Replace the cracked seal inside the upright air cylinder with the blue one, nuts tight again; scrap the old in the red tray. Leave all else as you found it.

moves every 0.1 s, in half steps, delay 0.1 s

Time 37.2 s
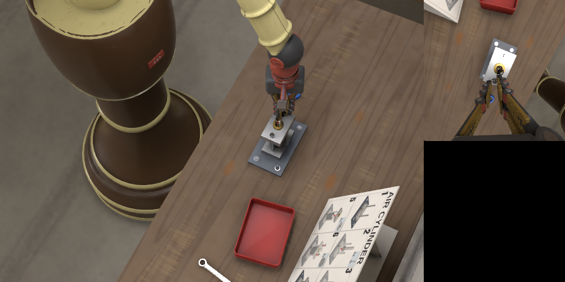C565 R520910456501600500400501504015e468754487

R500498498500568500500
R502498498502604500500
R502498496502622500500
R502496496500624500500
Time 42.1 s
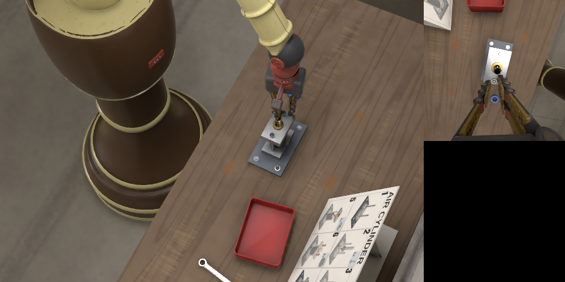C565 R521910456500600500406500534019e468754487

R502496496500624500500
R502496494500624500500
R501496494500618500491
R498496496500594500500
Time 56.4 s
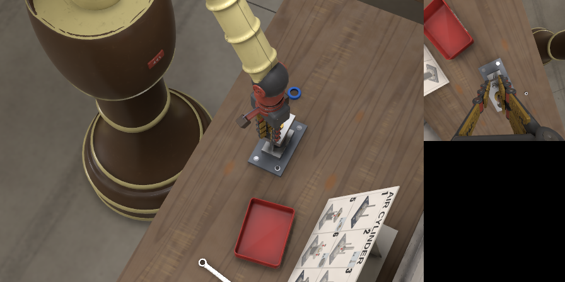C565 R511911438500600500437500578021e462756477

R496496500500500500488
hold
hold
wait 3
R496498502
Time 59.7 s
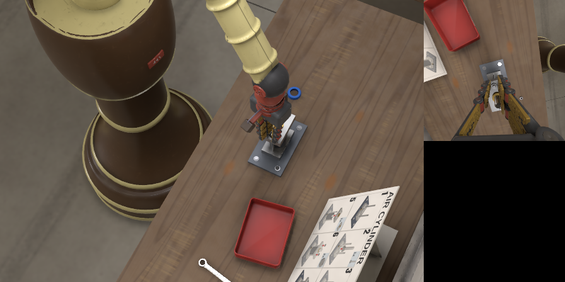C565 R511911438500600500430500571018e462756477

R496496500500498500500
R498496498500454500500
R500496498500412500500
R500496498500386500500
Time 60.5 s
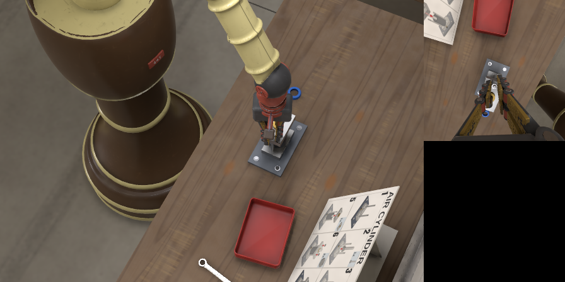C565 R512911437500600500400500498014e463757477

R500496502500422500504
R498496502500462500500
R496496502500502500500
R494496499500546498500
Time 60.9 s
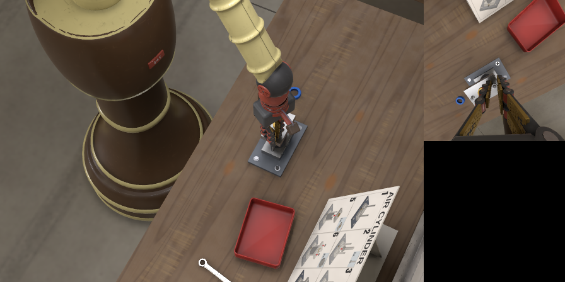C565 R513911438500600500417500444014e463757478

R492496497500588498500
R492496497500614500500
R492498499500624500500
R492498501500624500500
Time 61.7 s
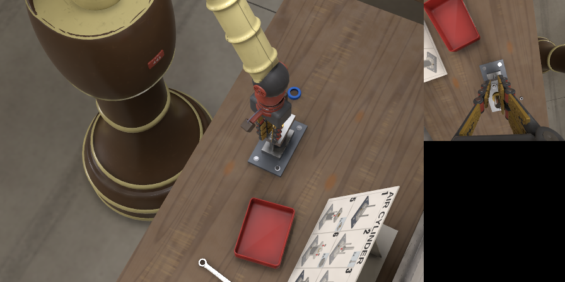C565 R511911438500600500430500571018e462756478

R498496500500498500500
R498498498500454500500
R500496498500412500500
R500496498500386500500
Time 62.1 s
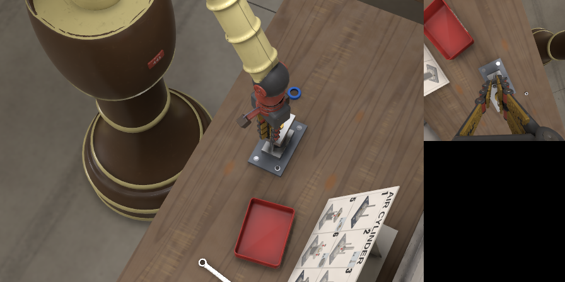C565 R511911438500600500432500574013e462756478

R502496498500376500500
R502496500500376500500
R502496502500376500500
R502496502500392500506
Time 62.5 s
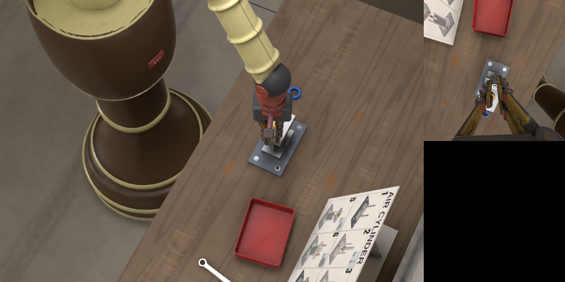C565 R512911437500600500400500498013e463757478

R500496502502422500500
R498496502502462500500
R496496502500502498500
R494496499500546498500
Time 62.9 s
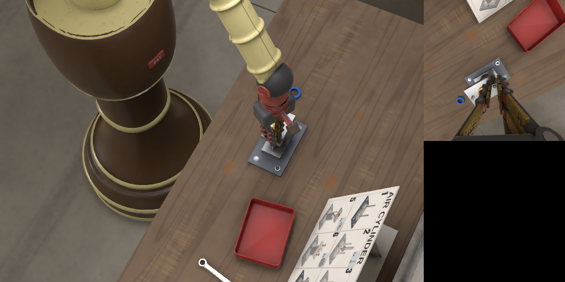C565 R513911438500600500417500444013e463757478

R492496497500588500500
R492498497500614500500
R492498499500622500500
R492498501500624500500
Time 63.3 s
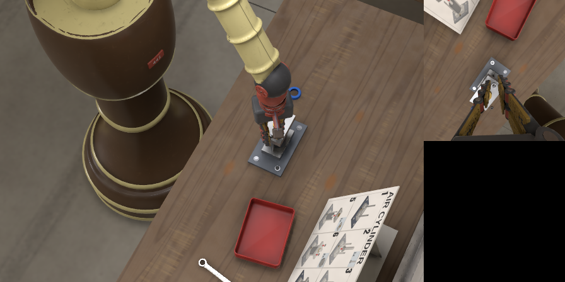C565 R512911438500600500400500494019e462757477

R492496503500624500500
R492496503500608500492
R494496503500578500500
R496496502500538500500
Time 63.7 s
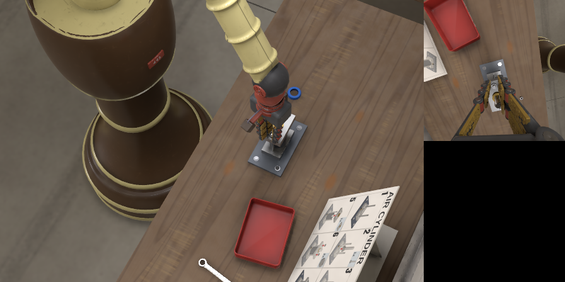C565 R511911438500600500430500571019e462756478

R496498500500498500500
R498498498500454500500
R500498498500412500500
R500498498500386500500
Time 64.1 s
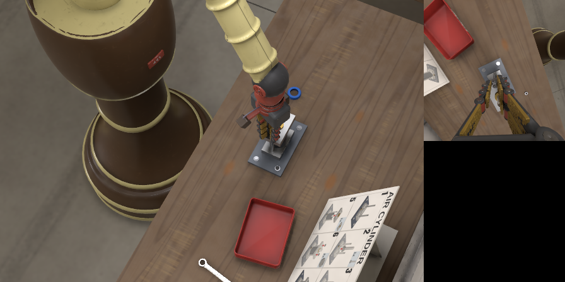C565 R511911438500600500432500574015e462756478

R502496498500378500495
R502496500500376500500
R502496502500376500500
R502498502500392500514
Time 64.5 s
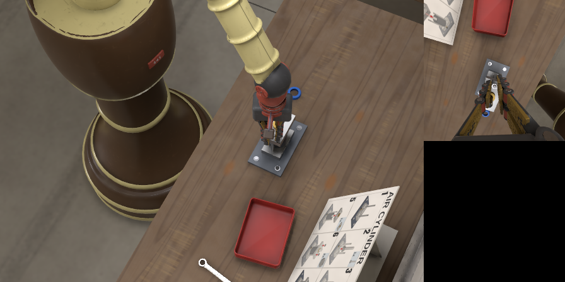C565 R512911437500600500401500486014e463757478

R500498502500422500505
R498498502500454500500
R498498502500480500500
hold
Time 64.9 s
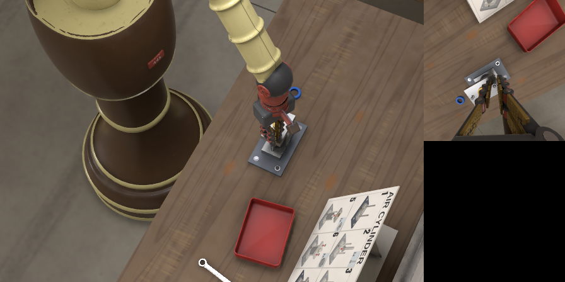C565 R513911438500600500418500442014e463757478

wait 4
R496496500
hold
hold
hold
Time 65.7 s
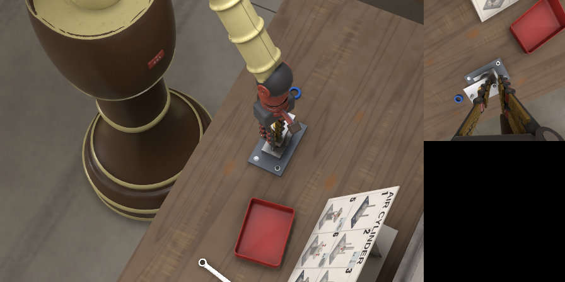C565 R513911438500600500420500440019e463757478

R496496500500514500500
R496496498500534498500
R494496498500570498500
R492496499500604500500
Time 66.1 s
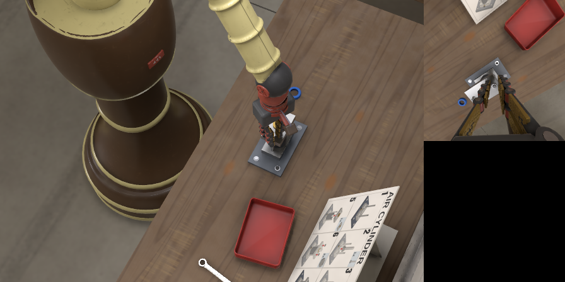C565 R513911438501600500411500455019e463757478

R490496499500620500500
R490496501500624500500
R490498503500624500500
R492496503500618500491
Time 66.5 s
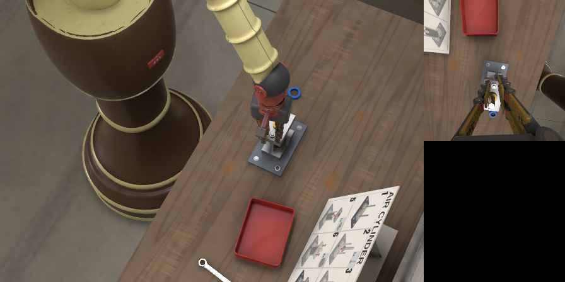C565 R511911438500600500412500548019e462756478

R494496501500594500500
R496496502500560500500
R496498502500516500500
R498498500500478500500
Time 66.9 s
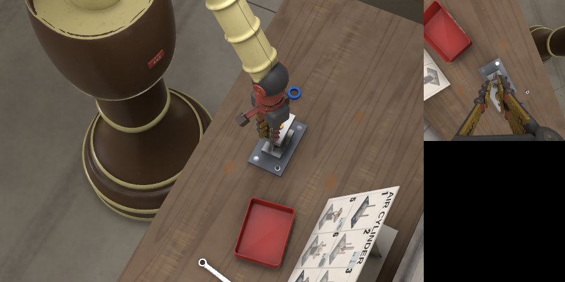C565 R511910438500600500443500582014e462756478

R498496498500432500500
R500496498500396500500
R502496498500378500500
R502496498500376500500
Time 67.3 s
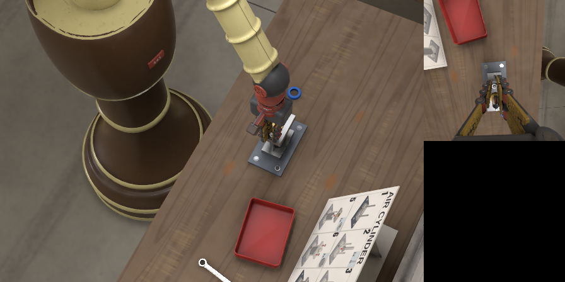C565 R512910438500600500409500541013e462756478

R502496500500376500500
R502496502500382500506
R502496502500406500500
R500496502500440500500
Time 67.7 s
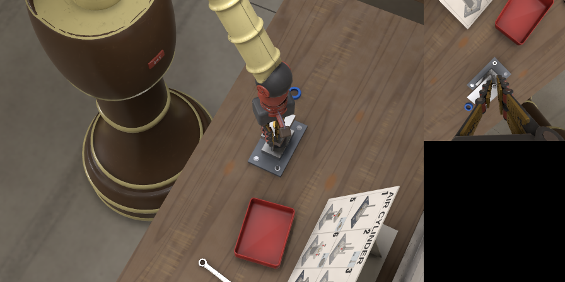C565 R513910438500600500409500458013e463757478

R496496502500482500500
R496498500500522498500
R494498498500568498500
R492498497500604500500
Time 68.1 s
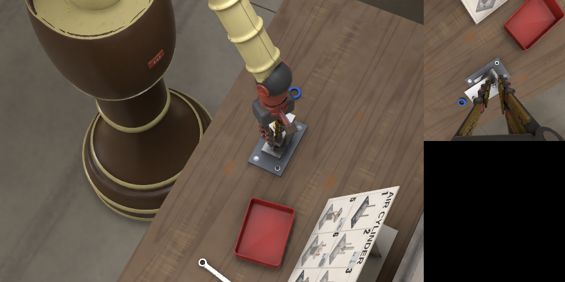C565 R513911438500600500407500463019e463757478

R490496499500622500500
R490496501500624500500
R492496503500624498500
R492496503500618498492
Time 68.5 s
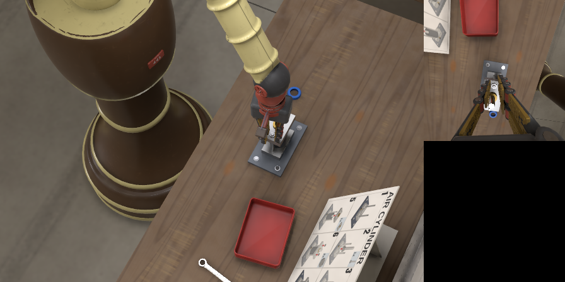C565 R511910438500600500407500538019e462757478

R494496503500594500500
R496496502500560500500
R498498500500516500500
R498498498500478500500
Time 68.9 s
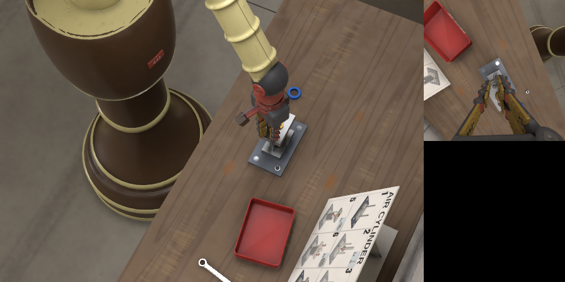C565 R511910438500600500443500582016e462756478

R498498498500432500500
R500498496500396500500
R502498498500380500496
R502498498500376500505
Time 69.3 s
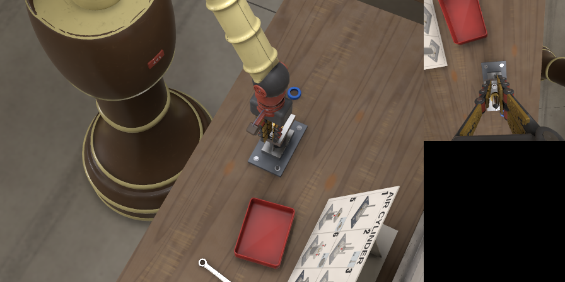C565 R512910438500600500409500541014e462756478

R502498500500376500500
R502498502500380500514
R502498502500406500505
R500498502500440500500
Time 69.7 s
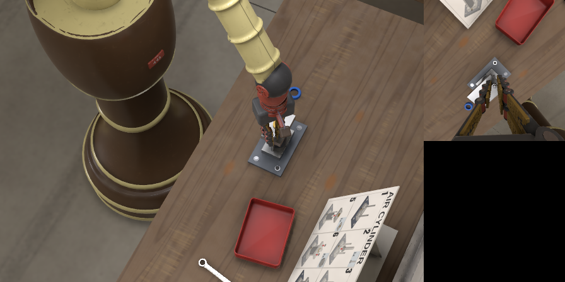C565 R513910438500600500410500457014e462757478

R498498502500484500500
R496496500500522500500
R494496498500568500500
R492496497500604498500
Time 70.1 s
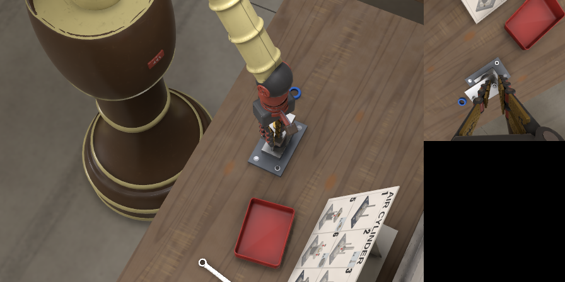C565 R513910438500600500411500454019e463757478

R490496499500622498500
R490496501500624500500
R490496501500624500500
R492498503500618500491
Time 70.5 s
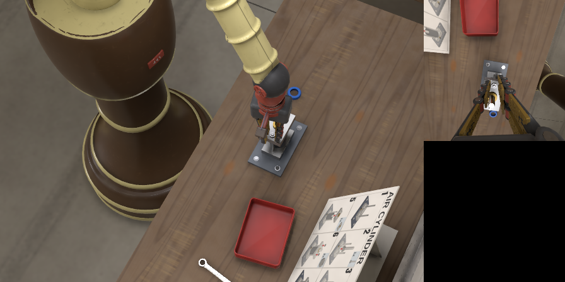C565 R511910438500600500407500538019e462757478

R494496503500594500500
R496496502500560500500
R498496500500516500500
R498498500500478500500
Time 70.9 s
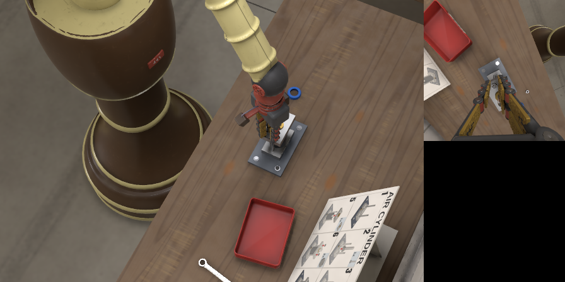C565 R511910438500600500443500582017e462756478

R498498498500432500500
R500496496500396500500
R500496496500380500500
R502496498500376500500
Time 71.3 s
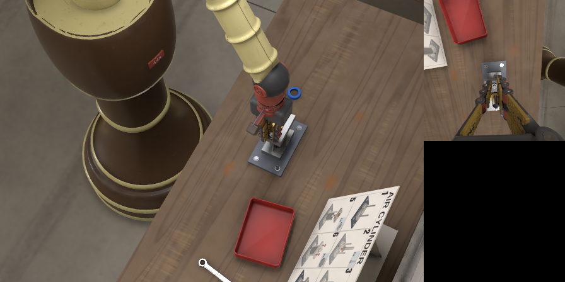C565 R512910438500600500405500531013e462757478

R502496500500376500500
R502496500500380500506
R502496502500406500500
R500496502500440500500
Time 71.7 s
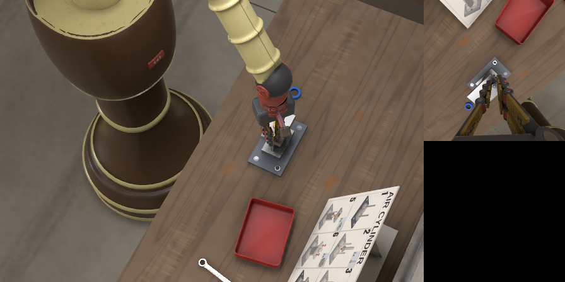C565 R513910438500600500409500458012e462757478

R498496500500484498500
R496498500500522498500
R494498499500568500500
R492498499500604500500
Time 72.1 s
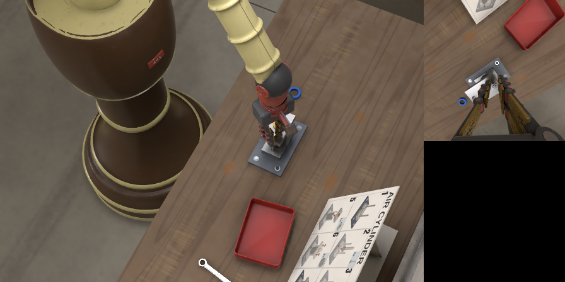C565 R513910438500600500407500463019e463757478

R490496499500620500500
R490496499500624500500
R490496501500624500500
R492496503500620500492
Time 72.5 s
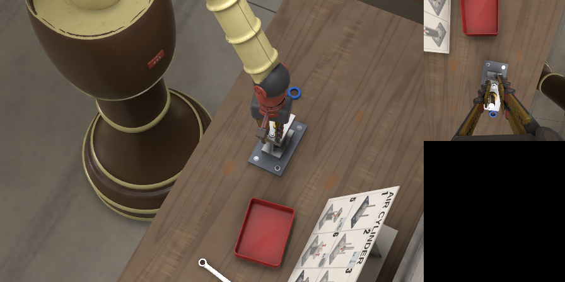C565 R512910438500600500407500538019e462757478

R494496503500594500500
R496496502500560500500
R496498500500516500500
R498498500500478500500
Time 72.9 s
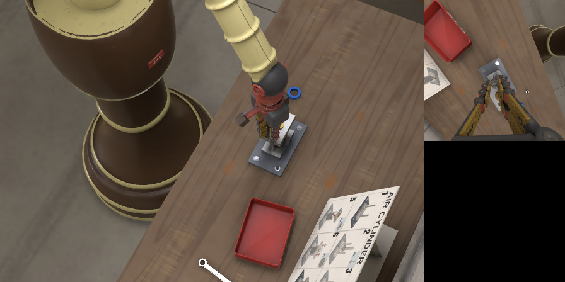C565 R511910438501600500443500582015e462756478

R498498498500432500500
R500498498500396500500
R502498498500378500496
R502498498500376500505
